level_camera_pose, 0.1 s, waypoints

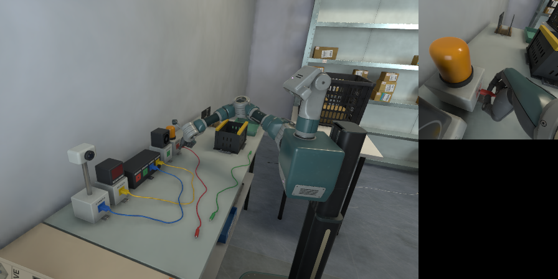R -136 590 1228, -44 88 17, 36 1 93, 1, tips 17 34 106, 18 57 108, 7 45 63, -10 43 57, -22 42 51. Base. Camera 630, 2 39 92, 100 -5 0
R466647557456588517536501593001t500500500i500500500m500500500r500500500l500500500 B500500500

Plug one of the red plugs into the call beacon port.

R465648557456588517536501593001t503518490i504483489m500500501r500499500l501500500 B500500501
